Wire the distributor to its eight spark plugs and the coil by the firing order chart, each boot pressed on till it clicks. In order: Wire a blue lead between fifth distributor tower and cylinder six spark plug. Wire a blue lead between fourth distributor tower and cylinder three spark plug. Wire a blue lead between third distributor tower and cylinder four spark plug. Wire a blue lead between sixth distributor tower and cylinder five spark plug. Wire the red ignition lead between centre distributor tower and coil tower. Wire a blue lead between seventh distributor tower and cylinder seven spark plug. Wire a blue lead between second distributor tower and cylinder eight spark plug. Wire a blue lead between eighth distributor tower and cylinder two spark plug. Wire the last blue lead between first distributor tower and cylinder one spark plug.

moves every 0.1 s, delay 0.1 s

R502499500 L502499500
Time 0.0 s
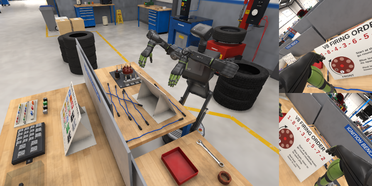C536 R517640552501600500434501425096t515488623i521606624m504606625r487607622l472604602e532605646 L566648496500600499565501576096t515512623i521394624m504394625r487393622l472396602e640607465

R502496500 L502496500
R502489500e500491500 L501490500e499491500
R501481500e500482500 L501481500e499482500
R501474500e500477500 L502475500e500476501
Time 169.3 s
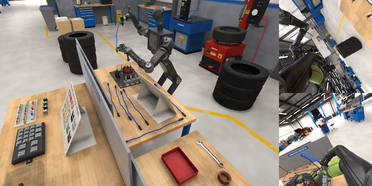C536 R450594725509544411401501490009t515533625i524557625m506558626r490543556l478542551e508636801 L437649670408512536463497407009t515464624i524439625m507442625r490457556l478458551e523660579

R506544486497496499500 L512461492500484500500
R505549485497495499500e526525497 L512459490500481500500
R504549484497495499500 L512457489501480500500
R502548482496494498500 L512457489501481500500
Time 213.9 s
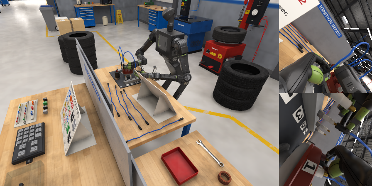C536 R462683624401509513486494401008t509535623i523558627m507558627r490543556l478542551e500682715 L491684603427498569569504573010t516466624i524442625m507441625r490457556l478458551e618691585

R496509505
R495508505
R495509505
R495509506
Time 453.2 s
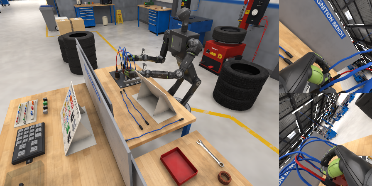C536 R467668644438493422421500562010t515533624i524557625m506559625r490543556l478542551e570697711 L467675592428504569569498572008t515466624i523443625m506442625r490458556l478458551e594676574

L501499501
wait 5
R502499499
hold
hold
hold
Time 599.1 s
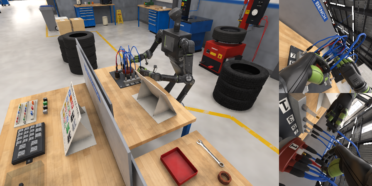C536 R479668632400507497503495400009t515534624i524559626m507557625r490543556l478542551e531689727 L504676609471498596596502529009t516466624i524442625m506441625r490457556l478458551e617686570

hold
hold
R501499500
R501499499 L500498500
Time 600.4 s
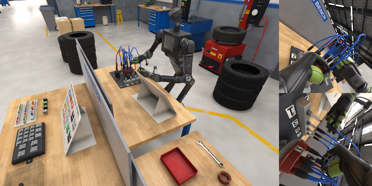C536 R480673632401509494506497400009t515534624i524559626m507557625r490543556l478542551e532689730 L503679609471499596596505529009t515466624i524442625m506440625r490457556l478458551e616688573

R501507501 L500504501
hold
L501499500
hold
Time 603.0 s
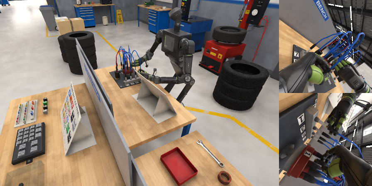C536 R480680632401511493507498400007t512535624i526558626m507557625r490543556l478542551e534690732 L503684608471499596596506529010t515466624i523442625m507440625r490457556l478458551e615690576

R499510504
R499512504t508538481i495478491m498481490
R499514504
R499516504
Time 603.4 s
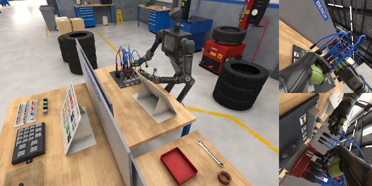C536 R480680633401510492507498400007t512536624i524559626m507558625r490543556l478542551e535690733 L503684609471500596596506529010t515465624i523442625m507440625r490457556l478458551e615690576

R498519506
R498518506
R498516506
hold
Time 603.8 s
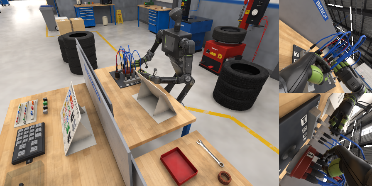C536 R480682632401509492508497400007t511536624i529558626m508558626r490543556l478542551e536690733 L504684608471499596596506529010t514465624i523442625m507440626r490457556l478458551e615690576

hold
R498513504t504520492i495490496m498490495 L499503502t503472488i498515494m499514493r500500501
R498510503t501500500i500499500m500499500 L499503502500501498500t504464482i497519492m498518491
R498506502t500498500i501502500m500502500 L499504502t504464481m498519490
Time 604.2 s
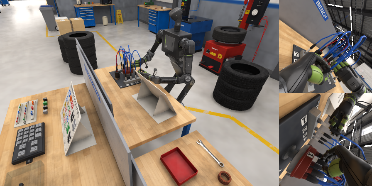C536 R480682633401510492508497400008t510536623i528559626m507559626r490543556l478542551e536690733 L504684609471499596596506529009t515465624i524442625m507440625r490457556l478458551e615690576

R498501500t502496500i501503499m501503499 L500504502499500499500t504464481i496520491m499520490r500500499
R500495499t503494500i499506499m500505499r500499502l500499501 L501507502m503521489
R501492498t503495500i497505499m499504499r500497503l500500503 L502509502t504463481i494519492m501519490
R501494499t503498501i496501500m499501500r500498506l501498505 L502509503
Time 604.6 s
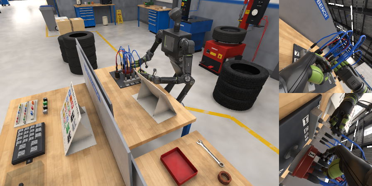C536 R479682632401512493507499400019t512531624i529564626m508564625r490542557l478541552e535690732 L503685609471500596596505529008t518466624i530444625m507441625r490457556l478458551e616690576

Ri496499500m499499500r500499504l500499503 L502512504
R500499501i497498500l501498503 L503516504t503463481i495522491m501520490
Rt501501500r500500502l501499503 L504517504
L505514504i500526489
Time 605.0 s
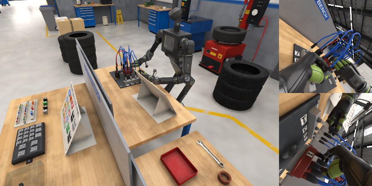C536 R479681632401512493507499400019t514530625i524564625m507564625r490540562l478539557e534690732 L503687609471499596595506529006t523460623i515438626m504440626r490457556l478458551e615691578

Rr500500502
Rr500500502l500500502
Rr500500502l500500501
Rr500500502
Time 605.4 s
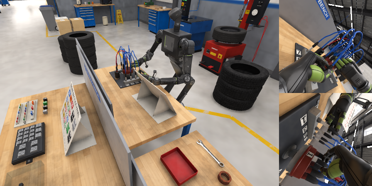C536 R479681632401512493507499400018t515530625i524563625m507563625r490540565l479539559e535690732 L503688608471499596595506529006t529460623i525437627m505441626r490457556l478458551e615691579

hold
hold
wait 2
Li494528488
hold
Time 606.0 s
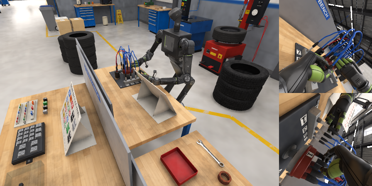C536 R479681632401512493507499400018t515530624i524563625m507563625r490540566l479539559e535690732 L503688608471499596595506529006t530460623i525437627m505441626r490457556l478458551e615691578

hold
L505505506
L507506506
L508506507
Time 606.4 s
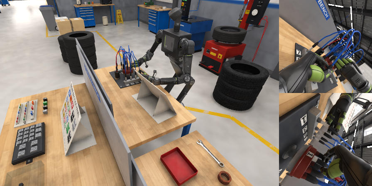C536 R479681632401512493507499400018t515530624i524563625m507563625r490540566l479539559e535690732 L503688608470499596595506530005t529459623i523436627m505441626r490457556l478458551e616691578

L508506507t492469482i497527489m500520489
hold
hold
hold
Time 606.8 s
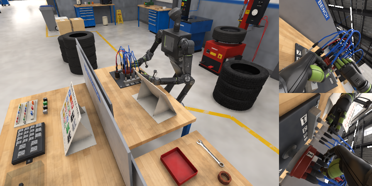C536 R479681632401512493507499400018t515530624i524563625m507563625r490540566l479539559e535690732 L503688609470499595595507530003t529456621i515436627m503440626r490457556l478458551e616691579

hold
hold
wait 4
L505504506t496478489i504527490m502518491
L503502505t497491497i502510498m501507498
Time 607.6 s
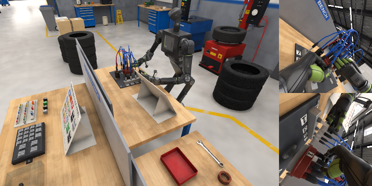C536 R479681632401512493507499400018t515530624i524563625m507563625r490540566l479539559e535690732 L503688609470500595595507530003t529455621i515435627m503440626r490457556l478458551e616691579

L502500504t500501500i500499500m499499500
L500498504t499502500i499497500m499497500
L499497503t499504499i498496499m499496499
L498496502t493514502i502494499m501492499r500501502l500500502
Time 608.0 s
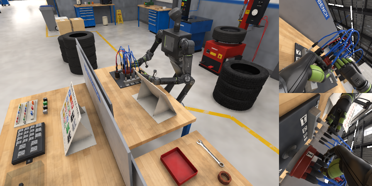C536 R480681632401512493507499400018t515530624i524563625m507563625r490540566l479539559e535690732 L503688609471500596596506529008t529458622i515433627m503437627r490457556l478458551e616691578

L499495501t489517502i505497499m502495499r500502506l501502505
L500494500t488513502i506500499r500501504l501503504
L501493500t493505501m502500500r500503504l501502504
L501494500i504502500r500502504l500500503
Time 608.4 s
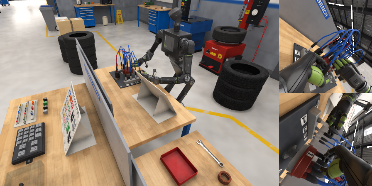C536 R479681632401512493507499400018t515530624i524563625m507563625r490540566l479539559e535690732 L503686609471500596596505529028t519474624i519430626m504431625r490459560l478460555e615690577

L501496501t499500501
Li502501500m501501500l500500502
Lt499500500r500499502
hold
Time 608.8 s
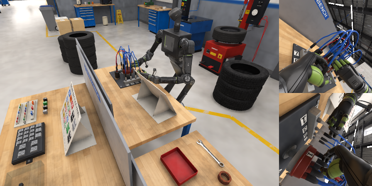C536 R479681632401512493507499400018t515530624i524563625m507563625r490540566l479539559e535690732 L503685609472500596596505528028t516475625i523432626m506431625r490461564l478460559e615690576

Ll501500501
hold
L501499500501500499500t500495500i500505500m500505500
L499499498505500496500
L498498496509500494500i500505500m500505500
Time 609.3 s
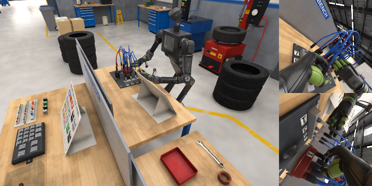C536 R479681632401512493507499400018t515530624i524563625m507563625r490540566l479539559e535690732 L503685609471500596596504528026t515474624i523433626m506433625r490460566l479461560e615690576

L498498495510500493500t500496500i500505500m500505500e498497495
L499499497508500494500t500496500i500505500m500505500e499497495
L500499499505500497500t500496500i500506500m500506500
Lt499500500i500506500m500501500
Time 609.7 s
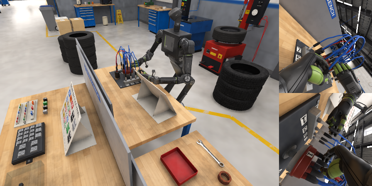C536 R479681632401512493507499400018t515530624i524563625m507563625r490540566l479539559e535690732 L502684607471490595596491528013t515468625i523440626m506440626r490460566l479461560e615689574

hold
Lt501491498i499503499m500505498r500500499l500500499
Lt502483495i499505497m499508496r500500497l500500497
hold
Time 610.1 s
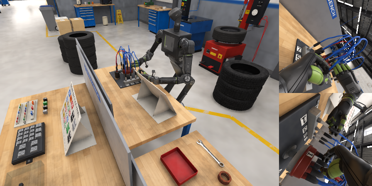C536 R479681632401512493507499400018t515530624i524563625m507563625r490540566l479539559e535690732 L502684607471489595596490528010t515468625i523443626m507441626r490460565l479461559e615689575

Li499507497m499508496r500500497l501500497
Lm500508497r500500497
Ll501499498
Lr500500497l500500498
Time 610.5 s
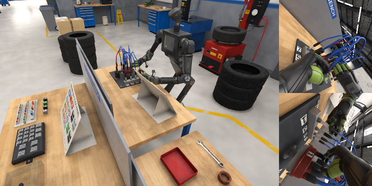C536 R479681632401512493507499400018t515530624i524563625m507563625r490540566l479539559e535690732 L502684607471489595596490528009t516466624i524443625m506441625r490460562l479460556e615689575

hold
Lr500499497l500500498
hold
hold
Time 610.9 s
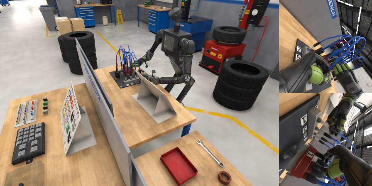C536 R479681632401512493507499400018t515530624i524563625m507563625r490540566l479539559e535690732 L502684607471489595596490528009t516466624i524443625m507442625r490460558l479460553e615689575

Lr500499498l500499498
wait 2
L501499502496500502500r499498499l500499500
L502499504493500505500
L502499505491500506500
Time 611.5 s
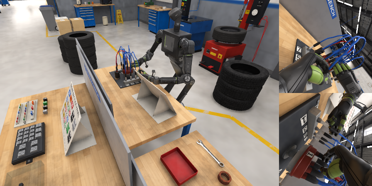C536 R479681632401512493507499400018t515530624i524563625m507563625r490540566l479539559e535690732 L502684607471489595596491528009t516466624i524443625m507442625r490458556l478459551e615689574

L503499506491500506500t501484495i498508498m499509497
L503500506490500507500t501482494i498509497m499510496
L502501506491500507500t501480493i498510496m499511495
L502501504494500504500
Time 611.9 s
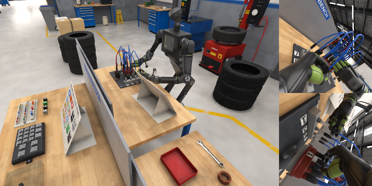C536 R479681632401512493507499400018t515530624i524563625m507563625r490540566l479539559e535690732 L502684609471499596596503529009t516466624i524443626m506442626r490457556l478458551e615689575

hold
L501502502
hold
hold
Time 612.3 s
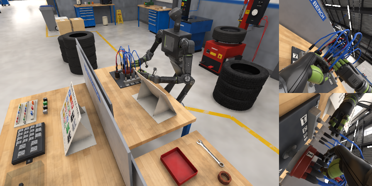C536 R480681632401512493507499400018t515530624i524563625m507563625r490540566l479539559e535690732 L503684610471504596595510528008t517465624i524443625m506442626r490457556l478458551e615689576

hold
hold
hold
L501499501500500500500
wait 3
